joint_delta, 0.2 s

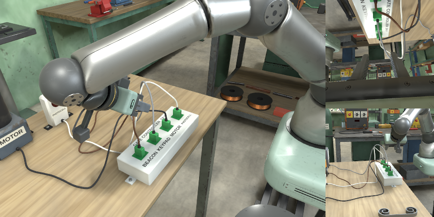R joints -52 48 2 60 -32 113 142, 440 358 213, 2 -77 -63, 100 2 1, 43. Torso joints 497. Base. Camera 119 736 535, 45 -69 -56, -84 -54 -2

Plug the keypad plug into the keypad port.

done
